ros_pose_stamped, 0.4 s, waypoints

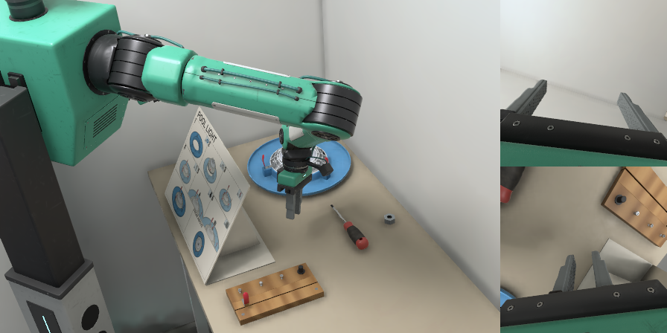R 308 -450 104, -27 0 -96, -96 0 27, 26. L 412 -59 407, 57 -78 27, 14 -23 -96, 110. Base. Camera -864 -1083 1202, 69 44 -58, 47 -88 -10
right_pose: {position: {x: 0.3076, y: -0.4501, z: 0.1042}, orientation: {x: 0.701, y: -0.700, z: -0.094, w: 0.095}}
right_gripper: {position: 0.0256}
left_pose: {position: {x: 0.4120, y: -0.0595, z: 0.4070}, orientation: {x: -0.194, y: 0.574, z: -0.758, w: 0.240}}
left_gripper: {position: 0.1100}
base: {forward: 0.0000, left: 0.0000, turn_left: 0.000}

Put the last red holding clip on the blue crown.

right_pose: {position: {x: 0.1599, y: -0.5307, z: 0.1025}, orientation: {x: 0.834, y: -0.536, z: -0.069, w: 0.109}}
left_pose: {position: {x: 0.4122, y: -0.0594, z: 0.4068}, orientation: {x: -0.195, y: 0.574, z: -0.758, w: 0.240}}
